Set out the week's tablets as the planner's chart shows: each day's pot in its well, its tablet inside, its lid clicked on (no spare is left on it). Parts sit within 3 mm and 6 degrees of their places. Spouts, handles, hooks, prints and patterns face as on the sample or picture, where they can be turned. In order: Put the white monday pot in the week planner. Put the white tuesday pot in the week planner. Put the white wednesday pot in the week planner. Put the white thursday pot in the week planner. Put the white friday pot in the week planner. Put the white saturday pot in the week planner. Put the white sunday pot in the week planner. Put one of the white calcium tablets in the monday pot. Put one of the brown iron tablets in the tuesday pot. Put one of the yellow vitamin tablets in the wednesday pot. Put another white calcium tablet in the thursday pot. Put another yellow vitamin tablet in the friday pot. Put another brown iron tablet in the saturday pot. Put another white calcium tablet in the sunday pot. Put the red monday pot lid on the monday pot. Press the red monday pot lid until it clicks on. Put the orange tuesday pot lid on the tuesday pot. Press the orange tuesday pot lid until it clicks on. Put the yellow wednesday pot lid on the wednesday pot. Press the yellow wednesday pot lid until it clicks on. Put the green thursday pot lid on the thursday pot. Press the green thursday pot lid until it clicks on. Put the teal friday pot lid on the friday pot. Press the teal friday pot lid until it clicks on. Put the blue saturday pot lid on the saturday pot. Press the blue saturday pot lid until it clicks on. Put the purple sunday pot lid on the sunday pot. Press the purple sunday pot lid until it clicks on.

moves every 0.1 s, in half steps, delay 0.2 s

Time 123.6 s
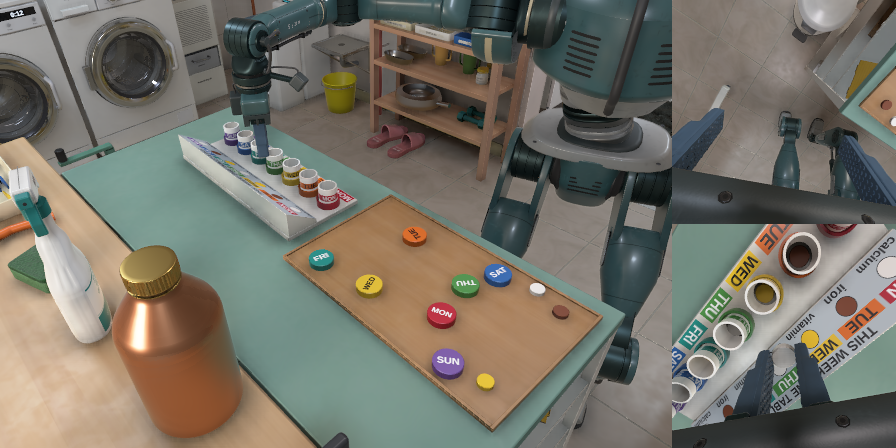C538 R455626472501600500511500401022e499575532 L628593354500600501411500545110e699550375

R434502623502522500500
R437502618502522502500
R444514602500518502500
R454528580500514502500e495500495
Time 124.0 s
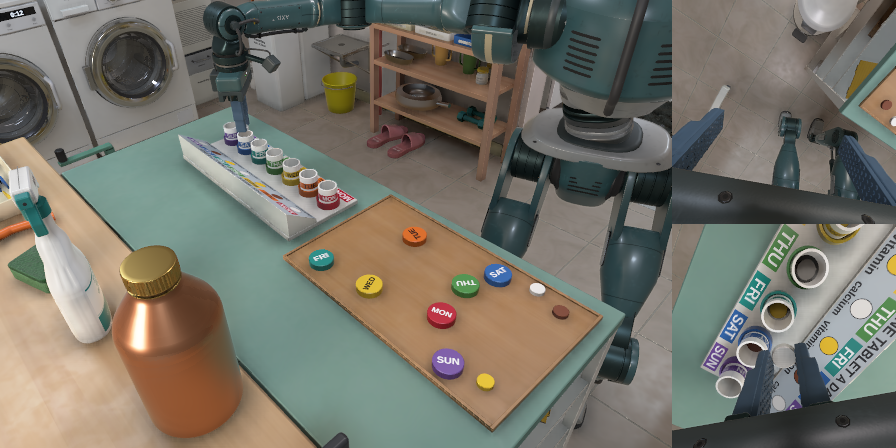C538 R442627498501600500495500400022e504579539 L628593354500600501411500545110e699550375

R469534551502508502500e497506493
R484530523502504502500e497504494
R493518505
R498506500
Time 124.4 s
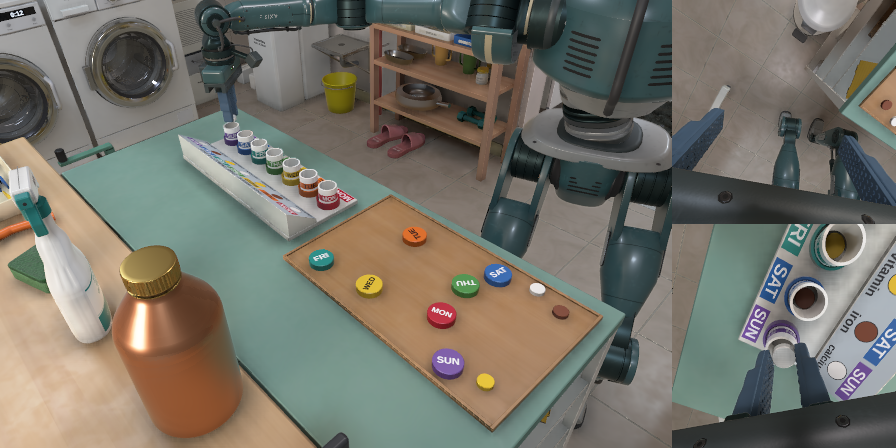C538 R433632516501600500485500401022e503580539 L628593354500600501411500545110e699550375

hold
hold
R500506498
R502512498
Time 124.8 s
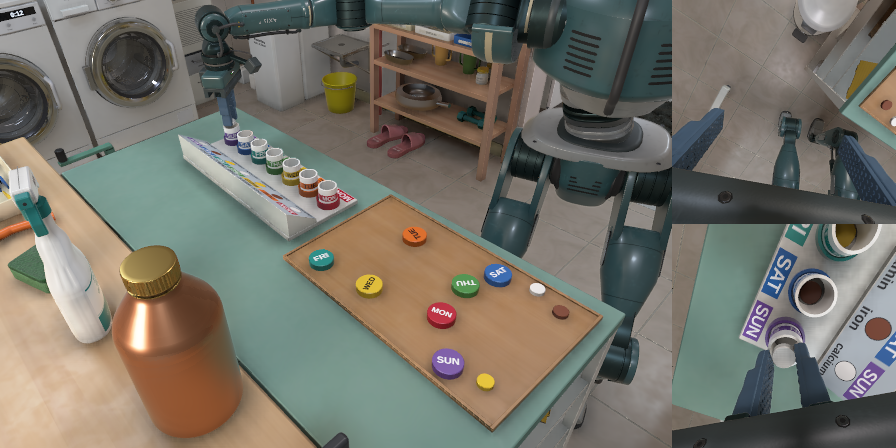C538 R432634517500600500484500401022e503580539 L628593354500600501411500545110e699550375

R502510498
R502504500498500500510
R500500500498500500504
hold
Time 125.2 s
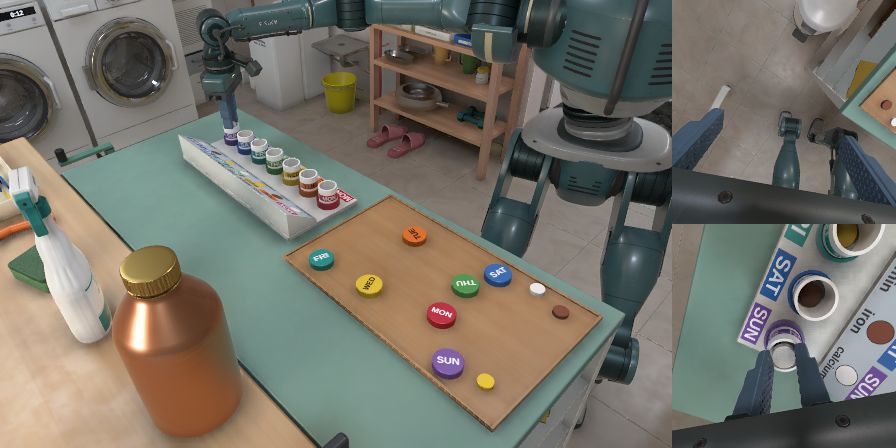C538 R432636517500600500484500401022e503580539 L628593354500600501411500545110e699550375

hold
hold
hold
R501494496
R508490488500500500530
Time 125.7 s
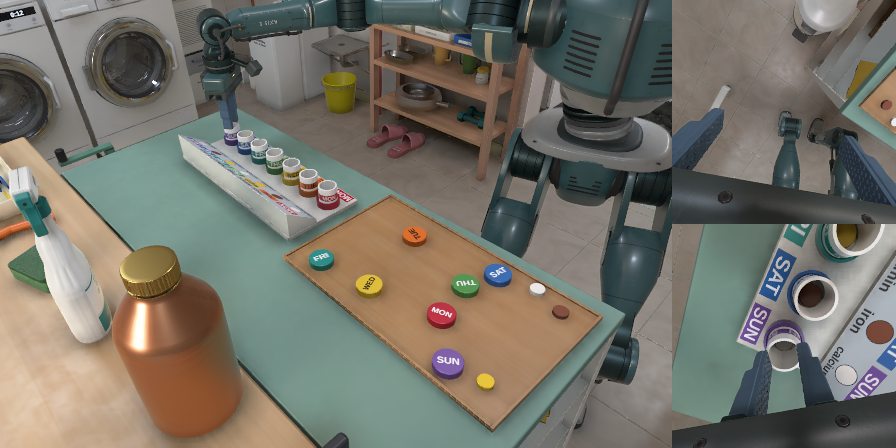C538 R432636517500600500484500401026e504580539 L628593354500600501411500545110e699550375

R523484469
R539482448500498500500
R558482420
R572488399500498500500e505506507
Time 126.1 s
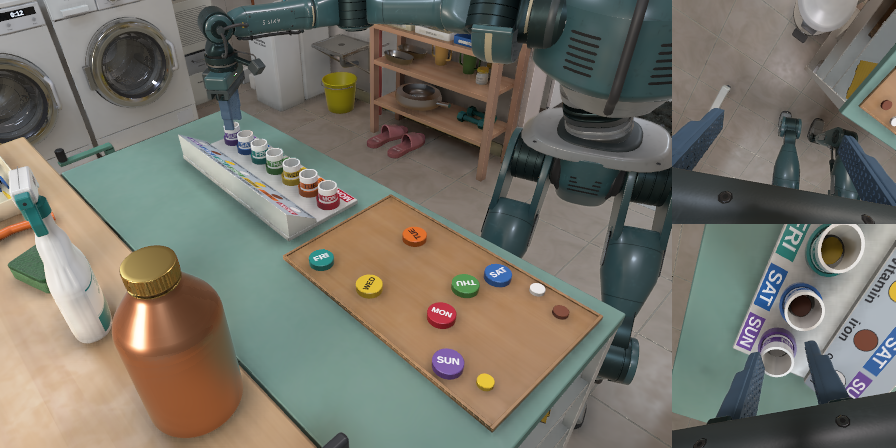C538 R435633512500600500484500401045e504580540 L628593354500600501411500545110e699550375

R578494389500496500500e497504496
R580498385e489500486
R582498384500496498500
R583500382
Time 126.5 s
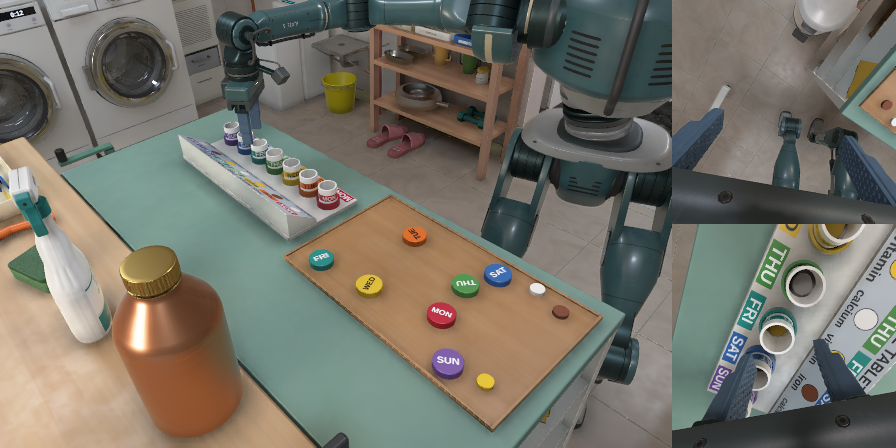C538 R452631488499600500487500401056e505581541 L628593354500600501411500545110e699550375

R583502382500496498500
R583502380
R583500382498496498500
R583500382
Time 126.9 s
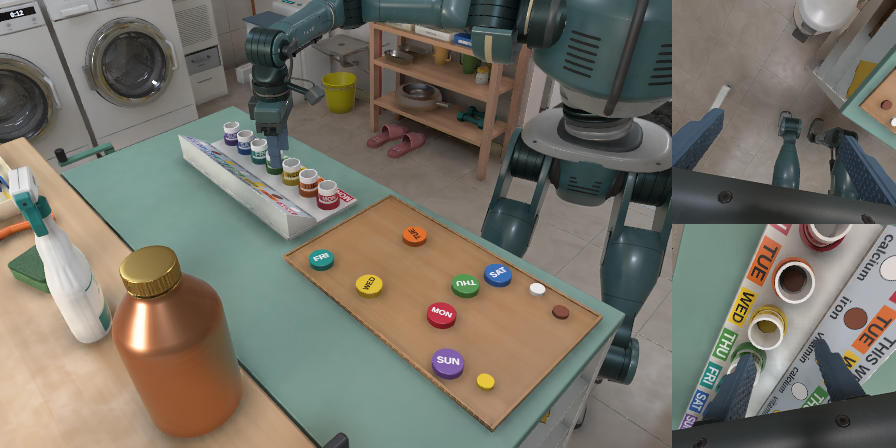C538 R467630467500600501489501401056e501577535 L628593354500600501411500545110e699550375

R583500382498496498500
R585500382e470454398
R585500382498496498500e478450386
R583500382498496500500e488452374
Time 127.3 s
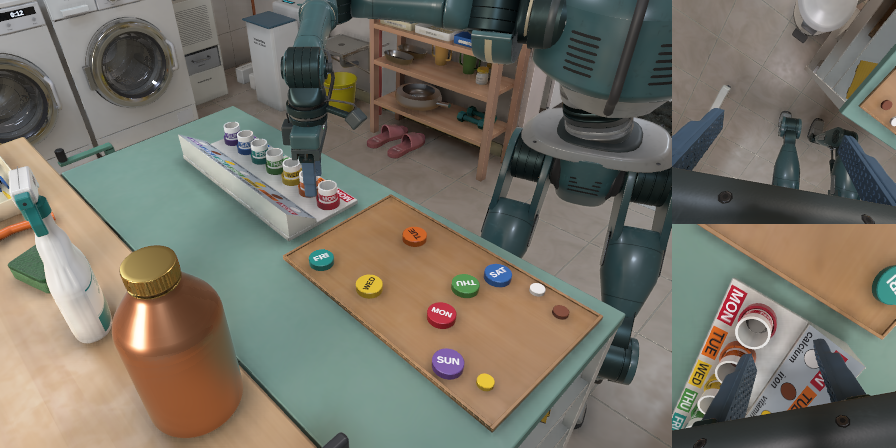C538 R487630440500600500491500400056e492567513 L628593354500600501411500545110e699549375

R584504384500496500500
R584508384500496498500
R584514384
R584520384498496498500
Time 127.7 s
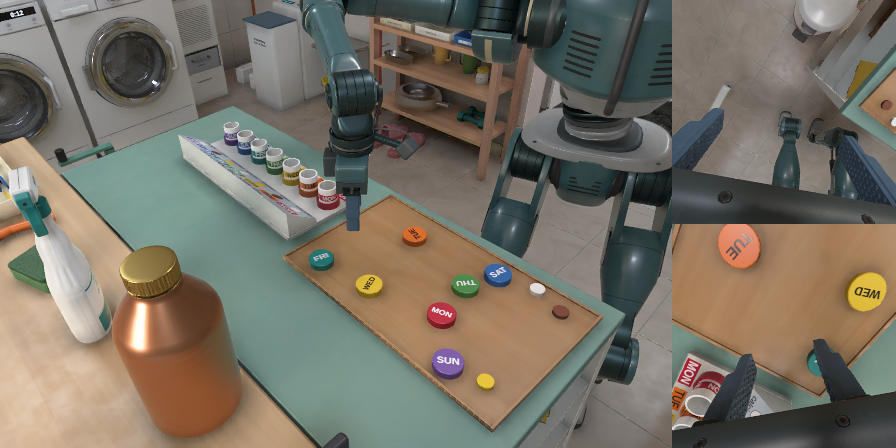C538 R502630418500600501493501400056e490560493 L628593354500600501411500545110e699550375

R584524386
R583528390498496498500e552508378
R571528403
R556526420
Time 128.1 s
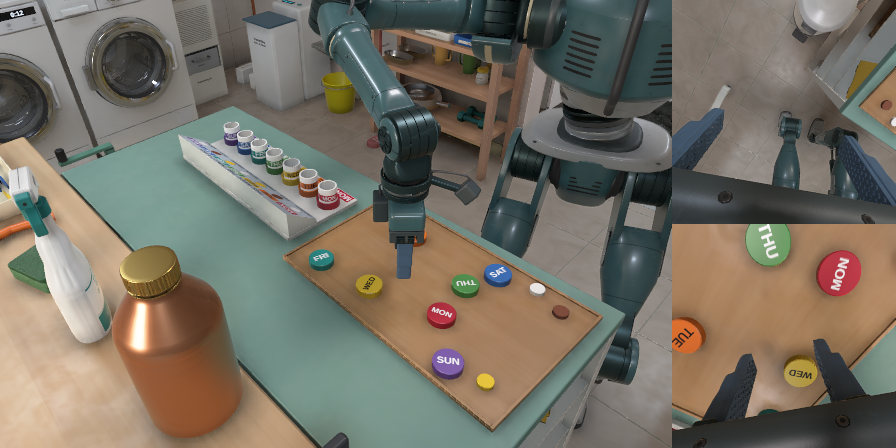C538 R521635392500600501496501400056e499559459 L628593354500600501411500545110e699550375

R535520448
R517512474
R504506491
R500502498500498500500
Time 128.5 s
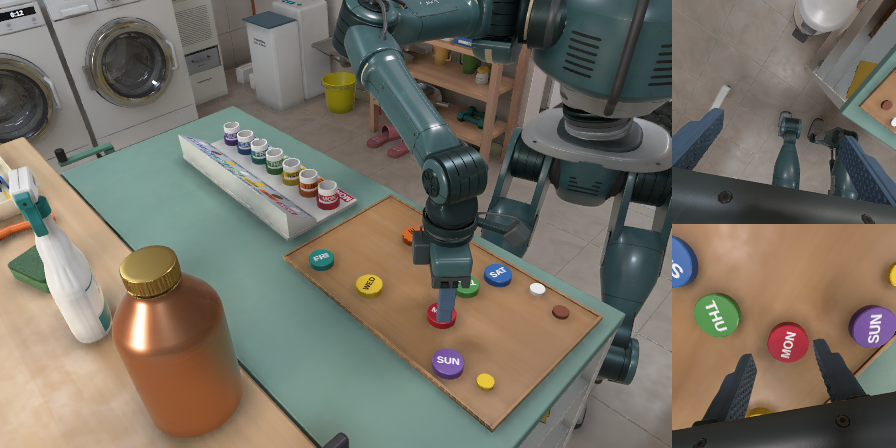C538 R529639380500600500496500400056e506562447 L628593354500600501411500545110e699550375

hold
hold
R500508500
R500516500
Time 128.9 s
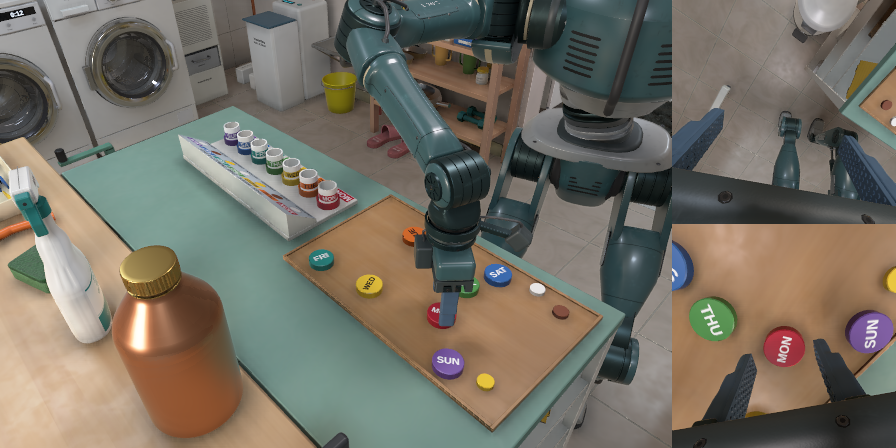C538 R529640379500600500497500400056e507563446 L628593354500600501411500545110e699550375

R500524500
R500524500
R500518500
R500510500
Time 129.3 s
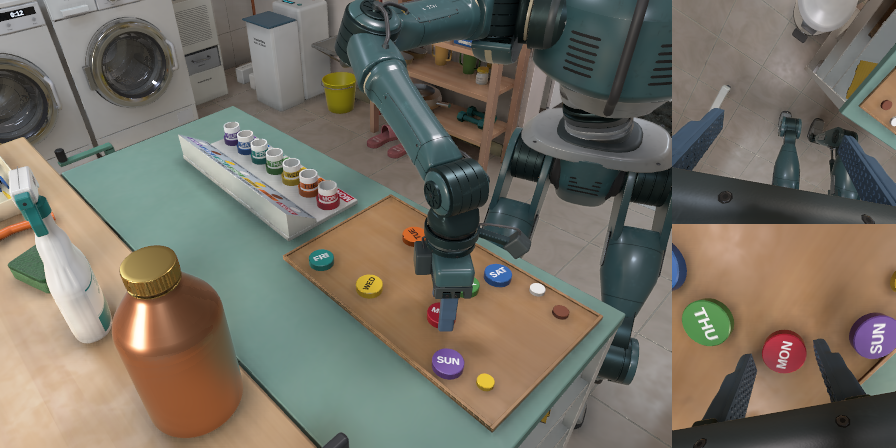C538 R529643379500600500497500400056e507564446 L628593354500600501411500545110e699550375

hold
R500502500
R500500500500498500484
hold
R500500500
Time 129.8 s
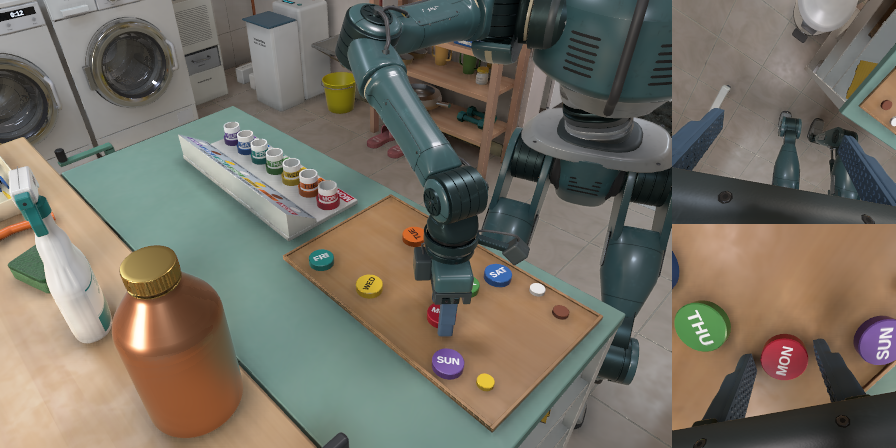C538 R529645379500600500498500400056e507566445 L628593354500600501411500545110e699550375

hold
hold
hold
R498490502500498500500
R495478507500492500500
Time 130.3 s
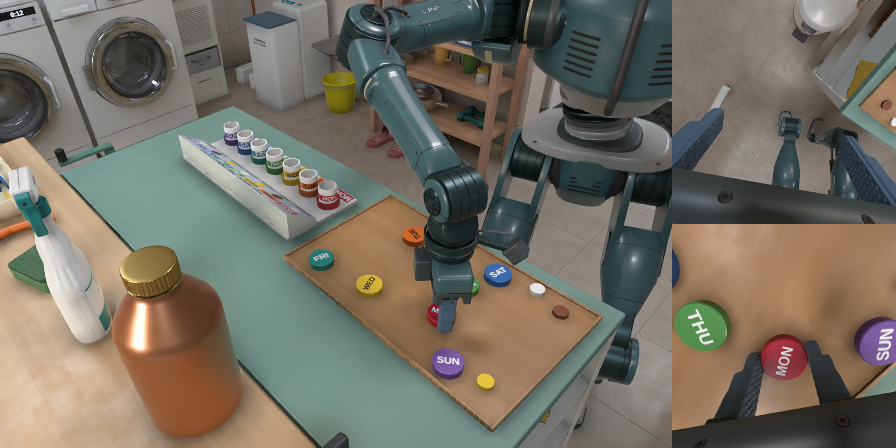C538 R529645379500600500498500400042e507566445 L628593354500600501411500545110e699550375

R485460519500478500500
R477448537500460500500
R467442553500442500500
R460446565500428500500
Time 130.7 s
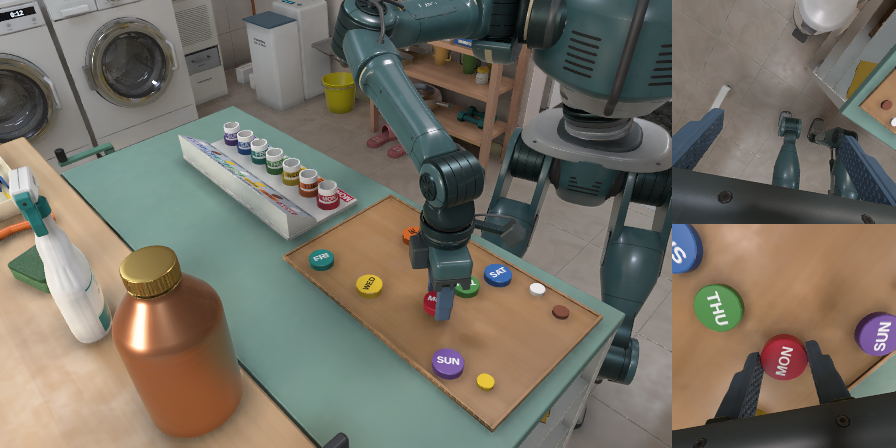C538 R527638383500600500514500401042e504562451 L628593354500600501411500545110e699550375

R457458571500420500500
R455472574500418500500
R455488574500418500500e470496579
R455496574500418500500
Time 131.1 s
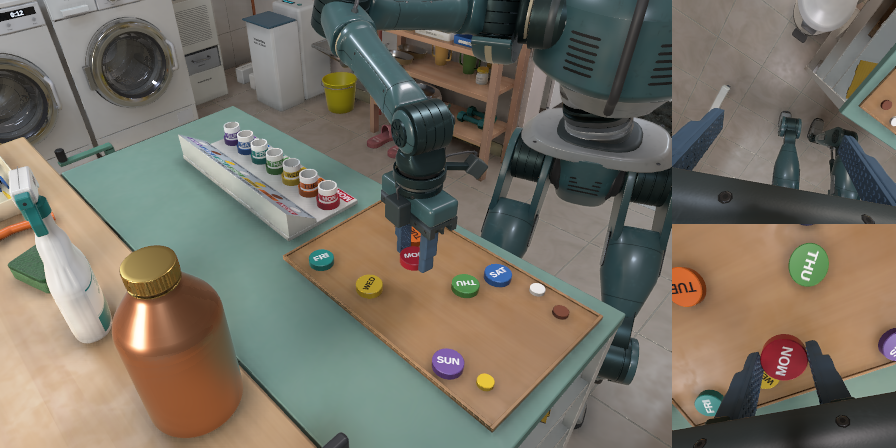C538 R520629396500600500558500419042e497559463 L628593354500600501411500545110e699550375

R457500573500418500500
R456502576502418502500
R456502576502418502500
R455500574502418502500
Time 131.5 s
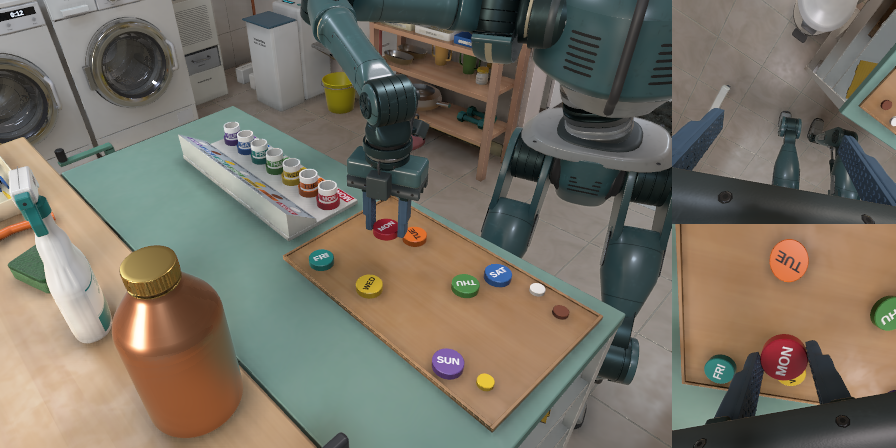C538 R511629412500600499594499466042e491559480 L628593354500600501411500545110e699550375

R457500573500418500500
R455500574500418500500
R456502576502418500500
R456504576502418502500
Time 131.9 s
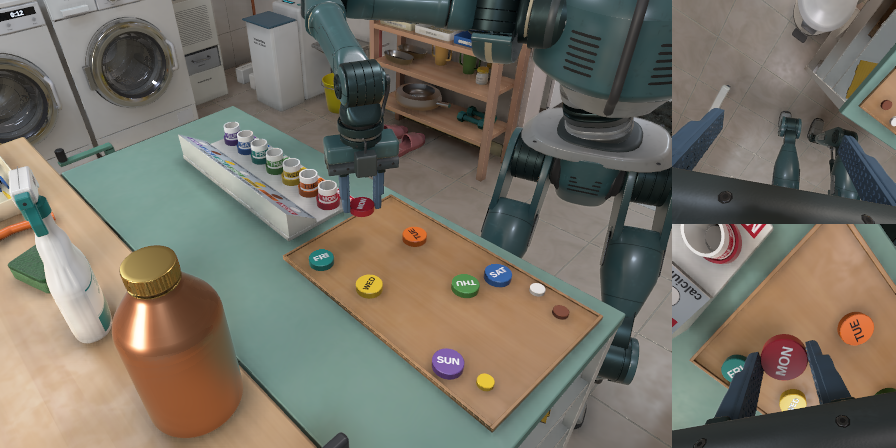C538 R502629428500600499597500524042e490563498 L628593354500600501411500545110e699550375

R457506573502418502500
R459506571502422500500
R465506562502432500500
R473506548502448500500
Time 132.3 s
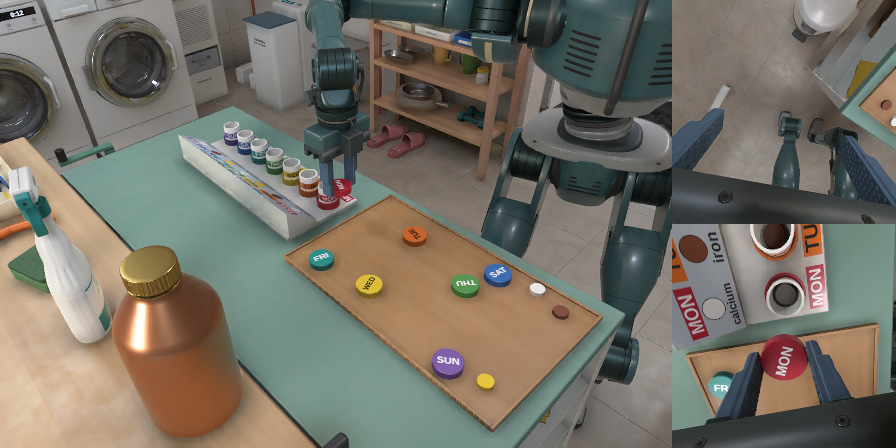C538 R493630443500600500567500574042e492569516 L628593354500600501411500545110e699550375

R483506528502468500500
R492504512500484500500
hold
hold
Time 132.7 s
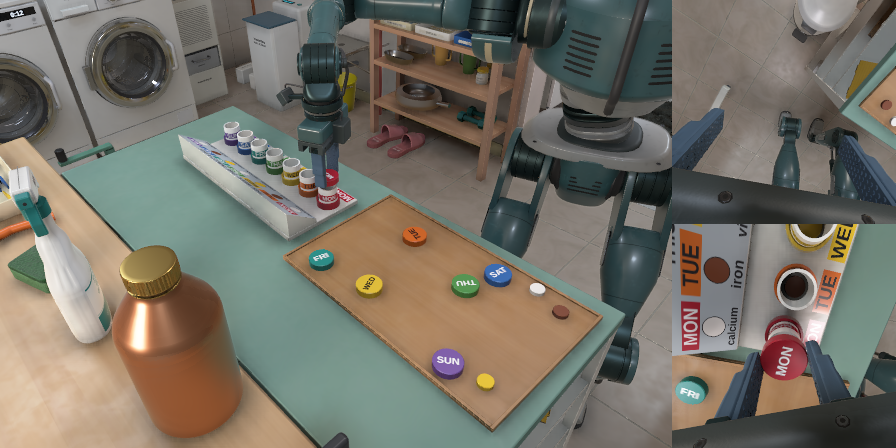C538 R488631452500600500538500592042e496572526 L628593354500600501411500545110e699550375

R500500500
hold
R500502500
R500508500
R500514500502498502500
R500518500
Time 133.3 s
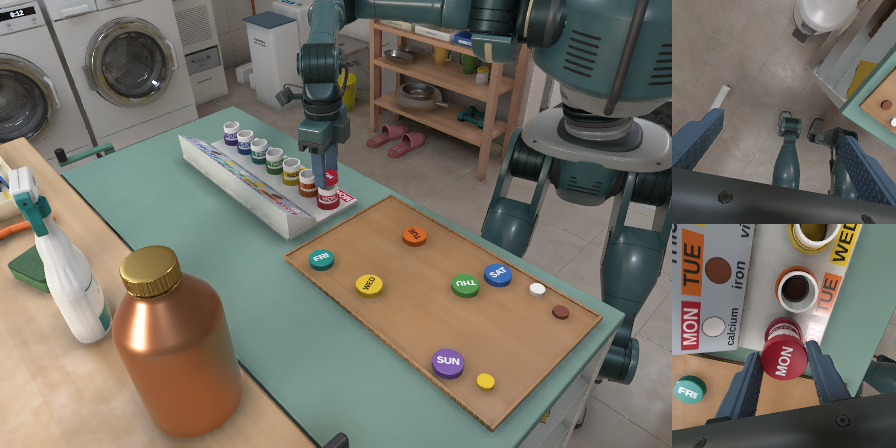C538 R488632452500600500538500592042e496572526 L628593354500600501411500545110e699550375

R500516500500498500500
R500514500
R500512500
hold
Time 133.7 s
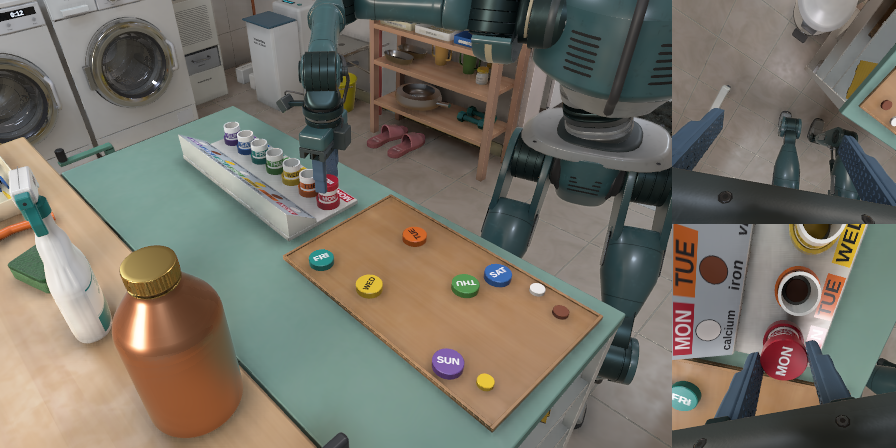C538 R488635452500600500537500593042e496572526 L628593354500600501411500545110e699550375

R500504500500500500505
hold
hold
hold
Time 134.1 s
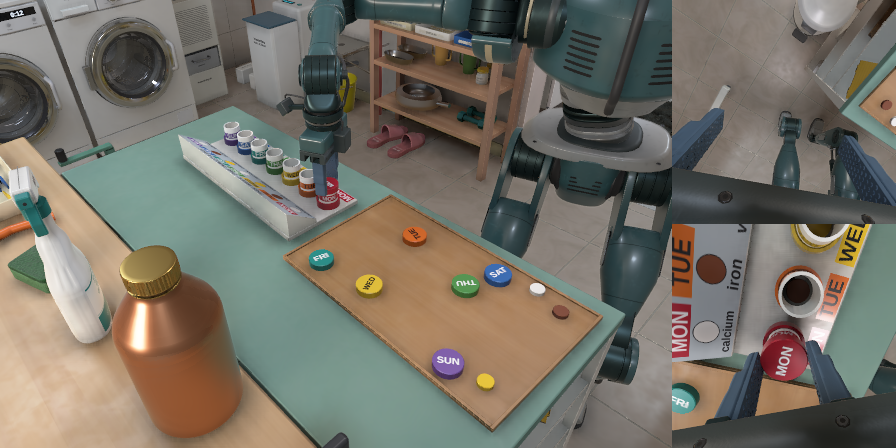C538 R488636452500600500537500593043e496572526 L628593354500600501411500545110e699550375

R502498500
R500492500
R500484500
R500482500
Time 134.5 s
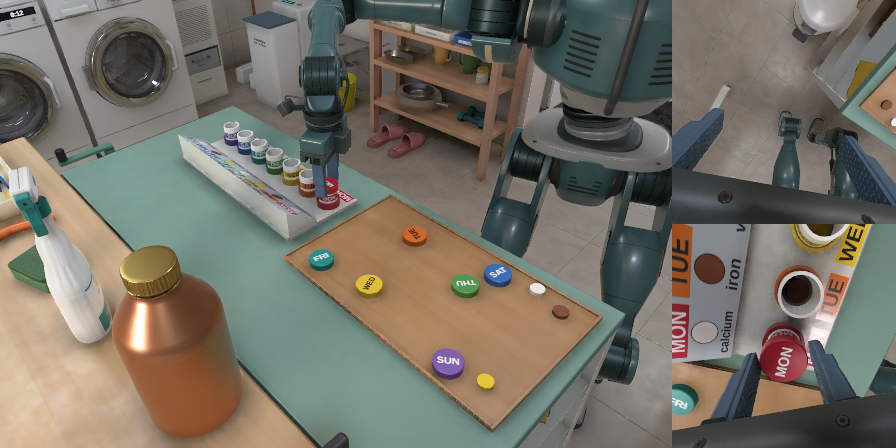C538 R488636452500600500537500593047e496572526 L628593354500600501411500545110e699550375

R500484500
R500490500
hold
hold
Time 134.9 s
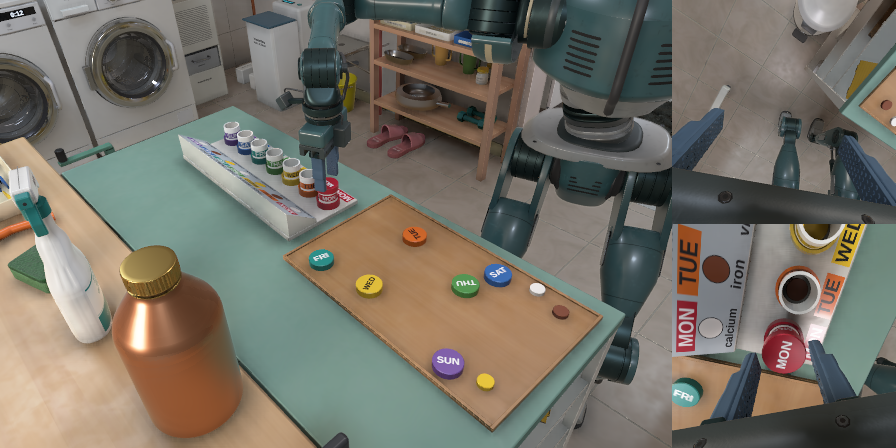C538 R488633452500600500537500593047e496572526 L628593354500600501411500545110e699550375

R500500500500500500480
hold
R500498500
hold
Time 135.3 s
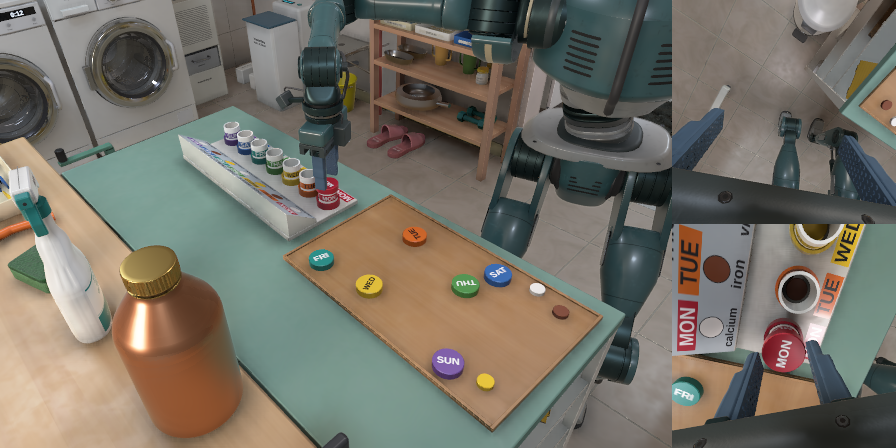C538 R488633452500600500537500593033e496572526 L628593354500600501411500545110e699550375

hold
hold
R500508500
R500516500
R500522500
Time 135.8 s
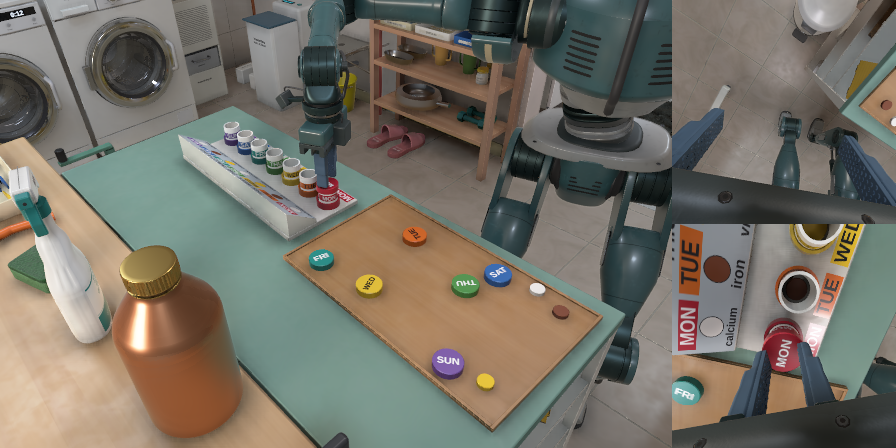C538 R488632452500600500537500593027e496572526 L628593354500600501411500545110e699550375

R500526500
R498534500
R498540500
R498542500
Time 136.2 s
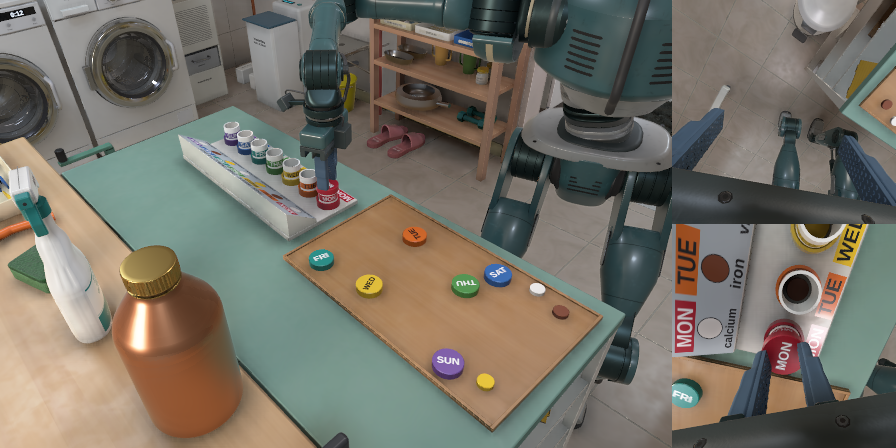C538 R488634452499600500537501593027e496572526 L628593354500600501411500545110e699549375

hold
R498544502
R498542502
R498530502
R498518502
R498506502
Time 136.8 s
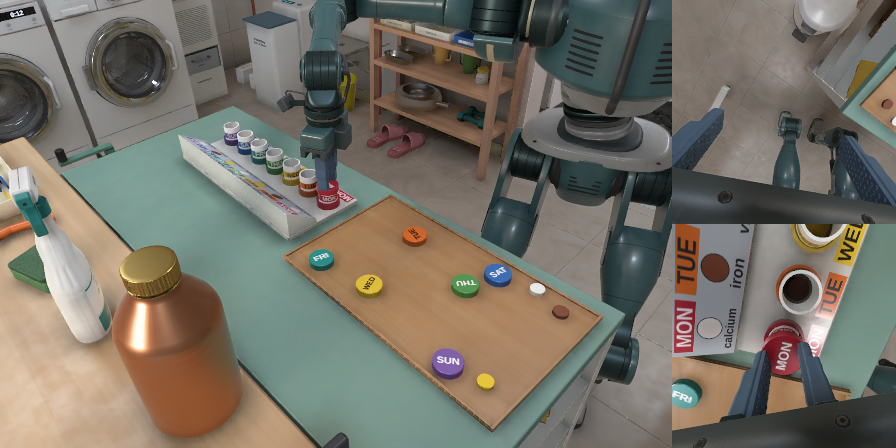C538 R488634452499600500537501593027e496572525 L628593354500600501411500545110e699550375

R498496502
R500492500
R500492500500500500521
hold
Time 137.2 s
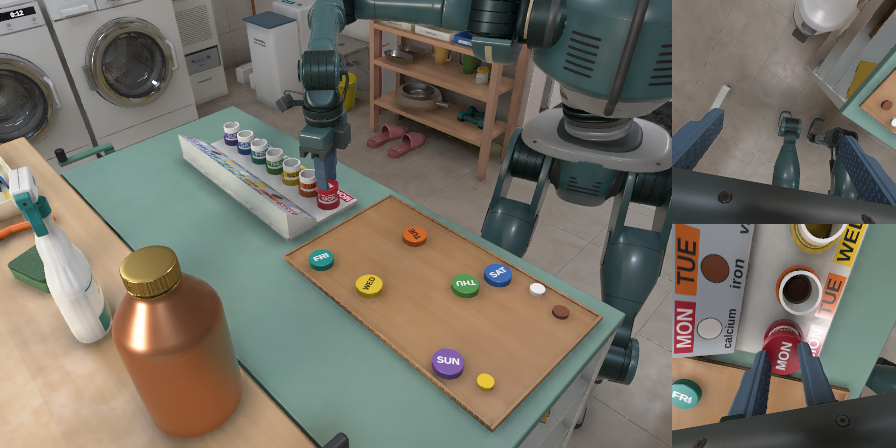C538 R488634452500600500537500593027e496572526 L628593354500600501411500545110e699550375

hold
hold
R500502500
R500512500
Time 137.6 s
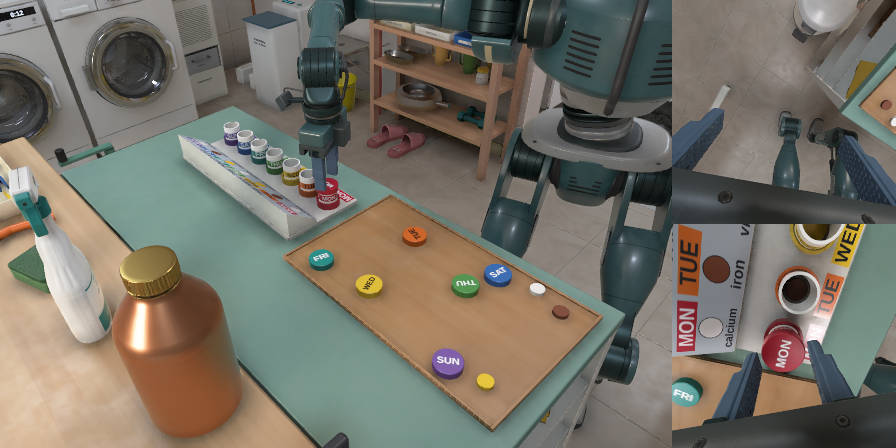C538 R488633452500600500537500593048e496572526 L628593354500600501411500545110e699550375

R500522500
R500518500
R500510500
hold
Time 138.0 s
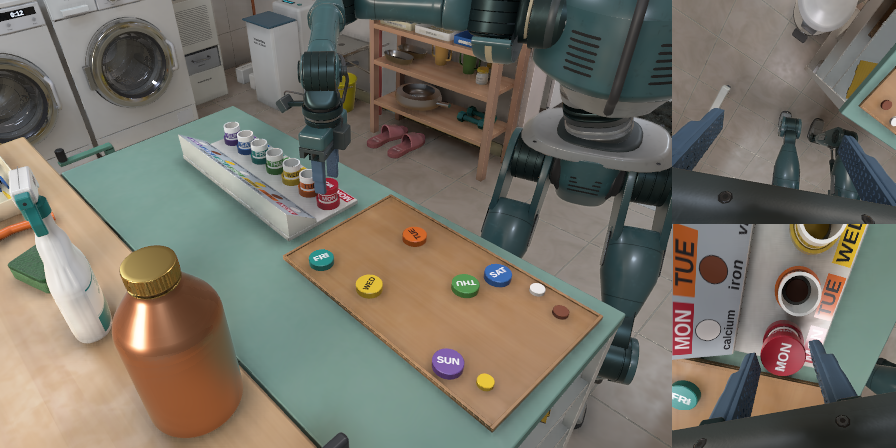C538 R488635452500600500537500593048e496572526 L628593354500600501411500545110e699550375

hold
R500500498500500500492
hold
hold
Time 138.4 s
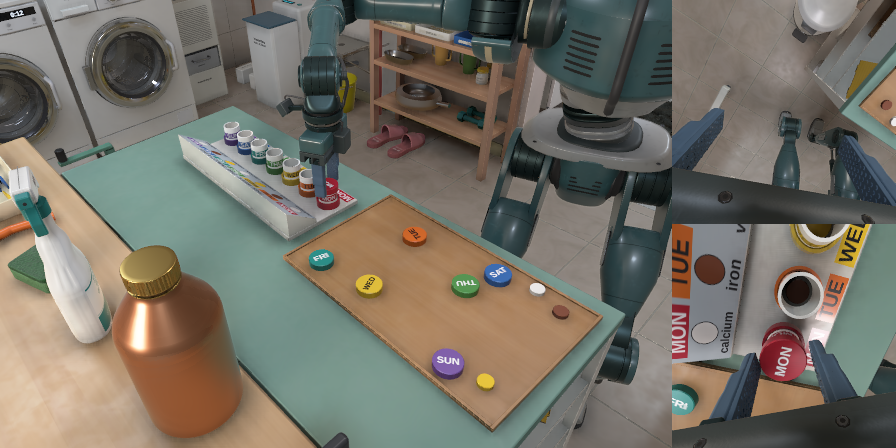C538 R488636452500600500537500593048e495572525 L628593354500600501411500545110e699550375

hold
hold
R500496500
R500490500
R500488500
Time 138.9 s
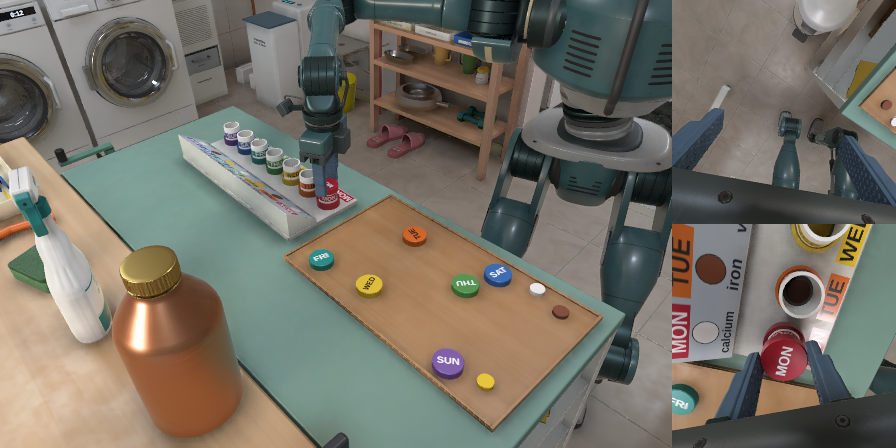C538 R488636452500600501537499593042e495572525 L628593354500600501411500545110e699550375

R500490500
hold
hold
hold
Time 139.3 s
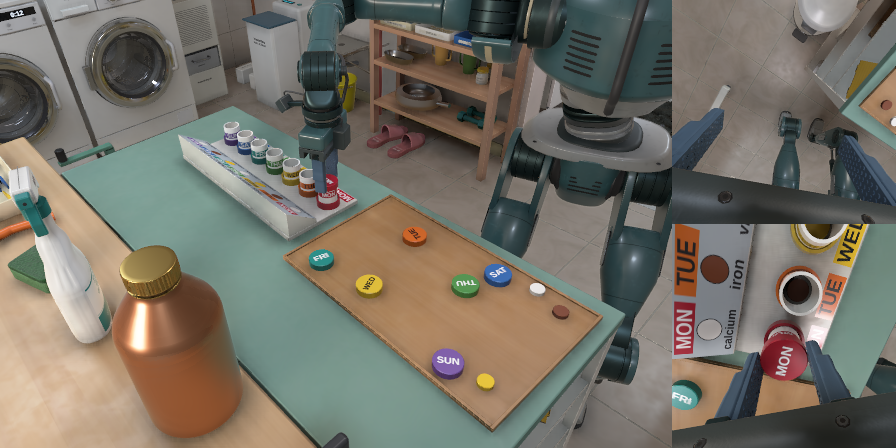C538 R488634452500600500537500593042e496572526 L628593354500600501411500545110e699550375

hold
hold
R502502500
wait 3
R500504500
R500510500
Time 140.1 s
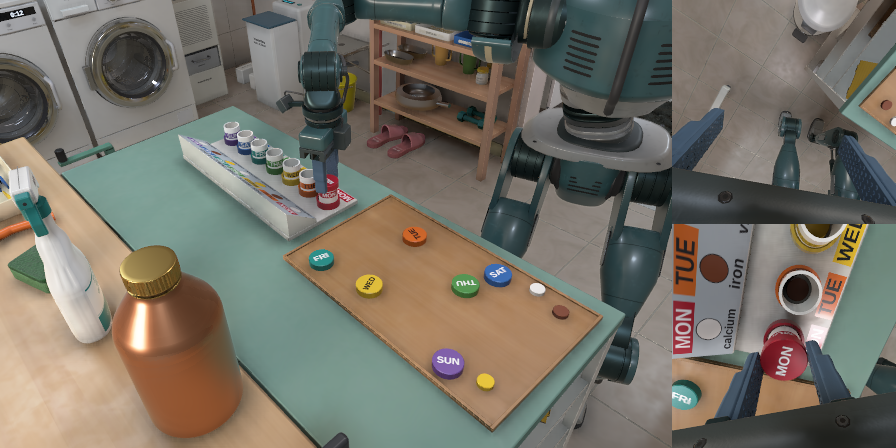C538 R488634452500600500537500593042e496572525 L628593354500600501411500545110e699550375

R500512502
R500508502498500500505
R500504500
hold
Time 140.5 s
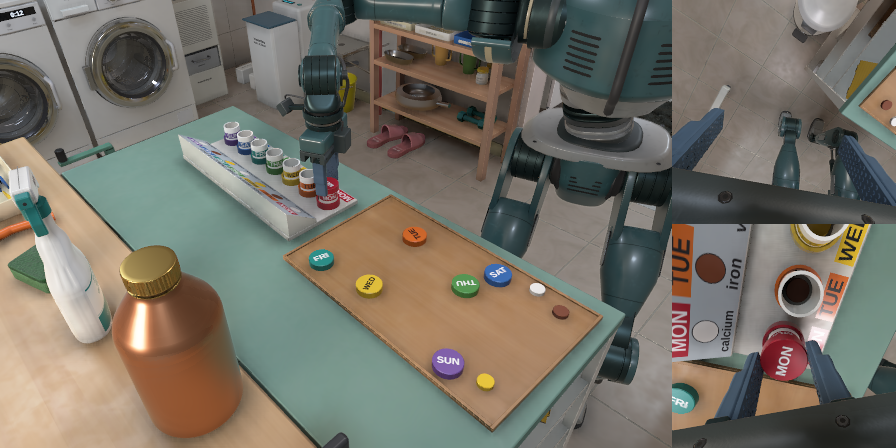C538 R488636452500600500537500593042e495572525 L628593354500600501411500545110e699550375

hold
R500498500
R500486500
R506474497
R523466483
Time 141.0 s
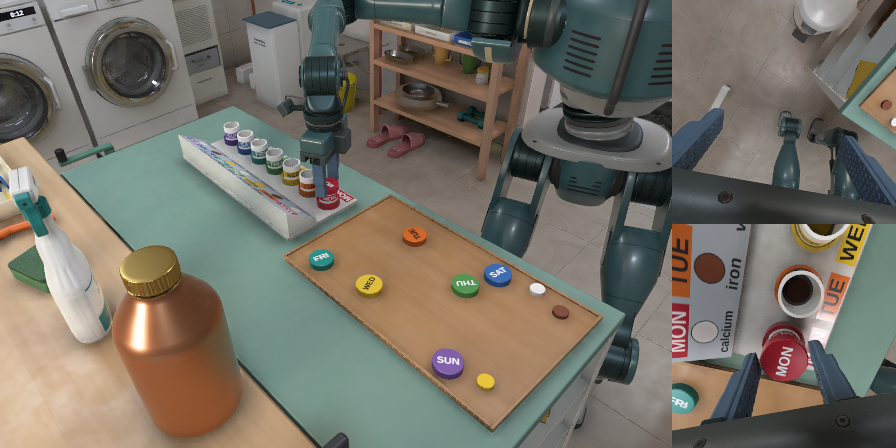C538 R488636452500600500537500593047e496572526 L628593354500600501411500545110e699550375

R543468469500500500509
R571480448500498500500
R595498433500496500500
R610516424500496500500
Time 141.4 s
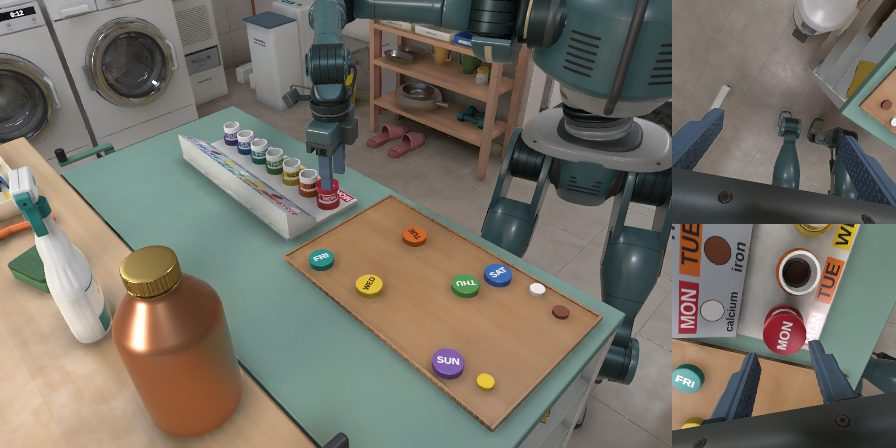C538 R493630449500600499537501593050e495571523 L628593354500600501411500545110e699550375

R611530422500496498500e480482386
R599540432e489486388
R579542444500498498500
R550538464
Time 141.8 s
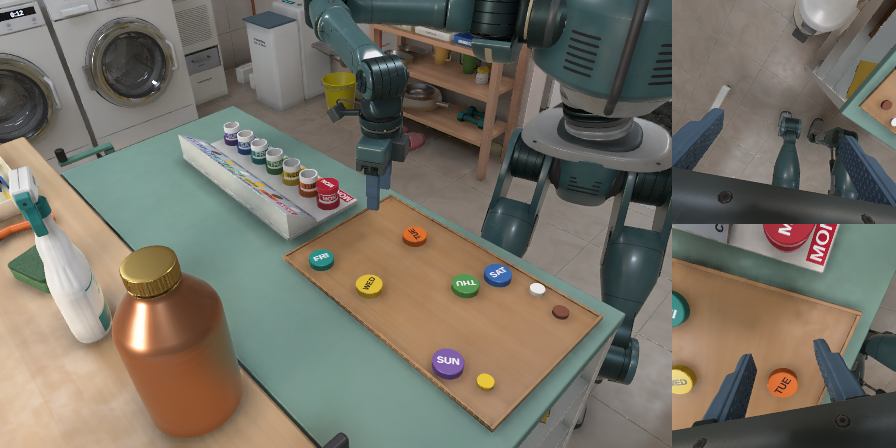C538 R514632434500600500534500594056e490568503 L628593354500600501411500545110e699550375

R525526481
R509514494
hold
R500500500
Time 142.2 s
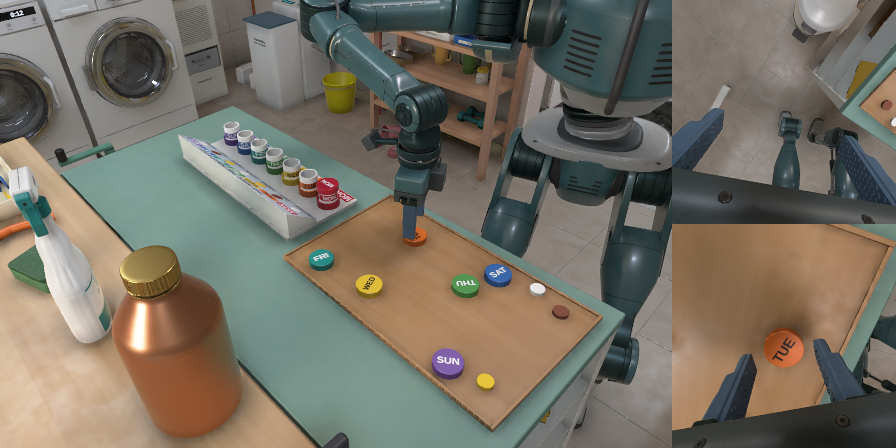C538 R525640426500600501534499594056e489568488 L628593354500600501411500545110e699549375

hold
hold
hold
R498498500
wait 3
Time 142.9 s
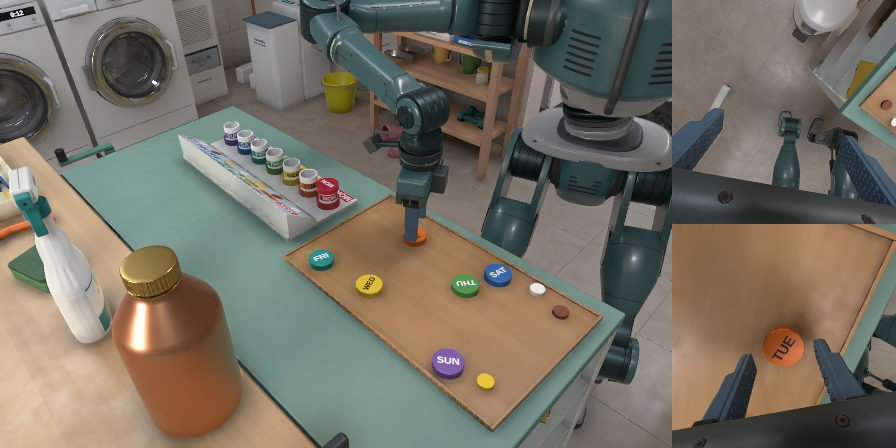C538 R526640425500600500534500594056e489568488 L628593354500600501411500545110e699549375

R500508500
R500518500500502500500
R500524500
R500524500
R500518500
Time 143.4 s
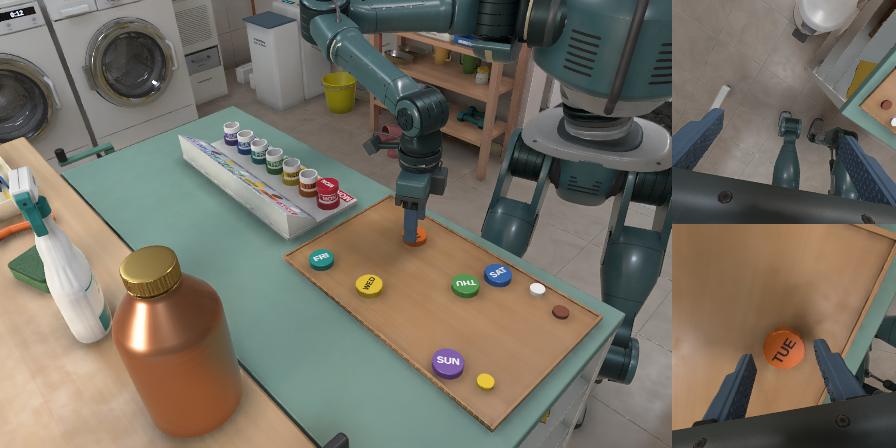C538 R525642425500600500534500594056e489569488 L628593354500600501411500545110e699549375

R500512500
hold
hold
R500500500498500500484
